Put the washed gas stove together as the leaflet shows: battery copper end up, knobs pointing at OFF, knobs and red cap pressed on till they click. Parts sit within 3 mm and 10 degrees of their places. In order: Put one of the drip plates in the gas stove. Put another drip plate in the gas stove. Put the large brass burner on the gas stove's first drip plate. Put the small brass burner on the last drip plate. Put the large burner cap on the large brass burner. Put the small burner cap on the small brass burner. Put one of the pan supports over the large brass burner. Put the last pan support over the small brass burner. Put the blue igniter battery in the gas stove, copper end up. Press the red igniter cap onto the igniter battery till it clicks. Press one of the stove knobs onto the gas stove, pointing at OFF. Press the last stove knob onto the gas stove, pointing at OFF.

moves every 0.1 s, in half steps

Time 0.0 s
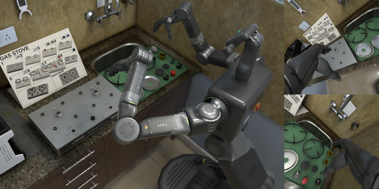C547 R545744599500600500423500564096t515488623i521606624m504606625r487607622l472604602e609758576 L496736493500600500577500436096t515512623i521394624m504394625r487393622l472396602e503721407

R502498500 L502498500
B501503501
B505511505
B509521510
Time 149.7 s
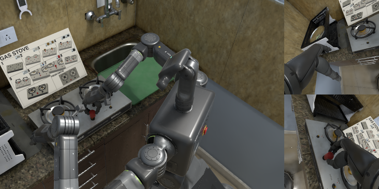C547 R459778474498600497400498501021t515528624i523565626m506562625r490543556l478542551e526723543 L435736398500600500590500457096t515512623i521394624m504394625r487393622l472396602e471722318

R502510500
R502510500
R502510502
R502510502
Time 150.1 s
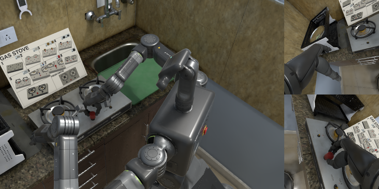C547 R459780474498600497400498501021t515528624i523565626m506562625r490543556l478542551e525724543 L435736398500600500590500457096t515512623i521394624m504394625r487393622l472396602e471722318

R502510502
R502510502
R502508500
R502508500
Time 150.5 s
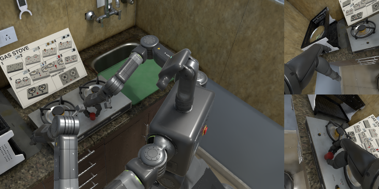C547 R459783474498600497400498501021t515528624i523565626m506562625r490543556l478542551e525726543 L435736398500600500590500457096t515512623i521394624m504394625r487393622l472396602e471722318

R502508502
R502510502
R502510502
R502514502
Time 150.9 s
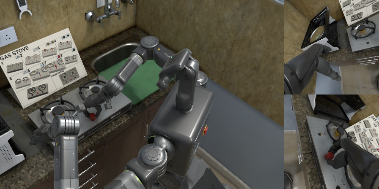C547 R458784474498600497400498501021t515528624i523565626m506562625r490543556l478542551e525727543 L435735398500600500590500457096t515512623i521394624m504394625r487393622l472396602e471722318

R502518502
R502520502
R502524502
R502500502t504531488i499483494m500487494
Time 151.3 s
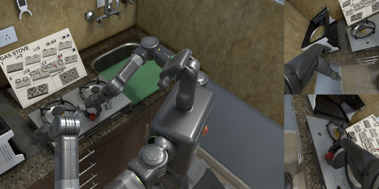C547 R458784474497600497400497501020t514528624i523564625m505562625r490543556l478542551e526728543 L435735398500600500590500457096t515512623i521394624m504394625r487393622l472396602e471722318

R502498502
R500502502500500500500
hold
hold
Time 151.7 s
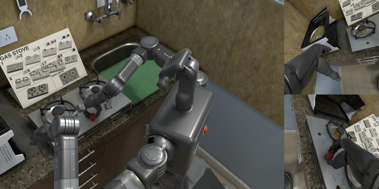C547 R458784474498600498400498501020t515528624i525564625m506562625r490543556l478542551e526728543 L435735398500600500590500457096t515512623i521394624m504394625r487393622l472396602e471722318

hold
R502498500
R502494500
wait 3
Rt501516495i498492497m500493497
R502496500t500499500i500499500m500499500
R502498500i500501500m500501500
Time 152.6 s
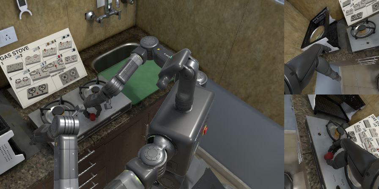C547 R458784474498600498400498501024t515525625i525565626m506563625r490543556l478542551e525727543 L435736398500600500590500457096t515512623i521394624m504394625r487393622l472396602e471722318

Rt500499500i500502500m500502500
R504498500t500499500i500502500m500502500
R504492502t500498500i500503500m500503500
R504470504500498500500t500493500i500508500m500510500r500498504l500498502
R511448509500496500500t500491500i499510500m500513500r500499503l500499503
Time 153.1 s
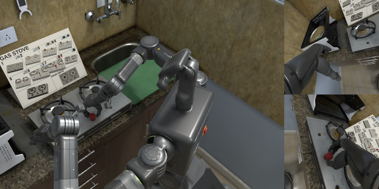C547 R459783474498600497400498501028t515523625i525568625m506566625r490543556l478542551e526726544 L435736398500600500590500457096t515512623i521394624m504394625r487393622l472396602e471722318

R535446533500492500500t500493500m500510500r500498507l501498505
R559458562500486500500t500497500r500500504e582470552
R574476578500482500500r500500504l500500502
R581490580500482498500r500500502l500500502
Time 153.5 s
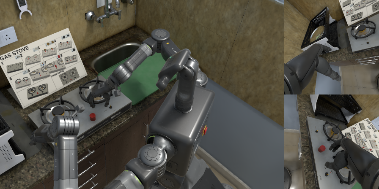C547 R469773485498600498400497491046t515516625i524577625m506578625r490541563l479540556e541721553 L435736398500600500590500457096t515512623i521394624m504394625r487393622l472396602e471722318

R581500580502482498500r500500502
R579504580502482498500r500500502l500500502
R579506580500484498500r500500502
R579506580500484500500r500499501l500500501
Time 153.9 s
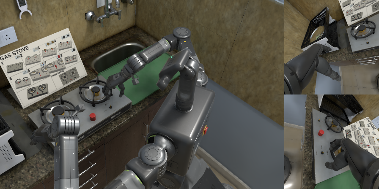C547 R486773502499600498402499479046t515516625i524577625m506578625r490541565l478540558e569722560 L435736398500600500590500457096t515512623i521394624m504394625r487393622l472396602e471722318

R579506580500482500500r500499501
R579506580500482498500
R579506580502482498500l501499501
R576506578502482500500
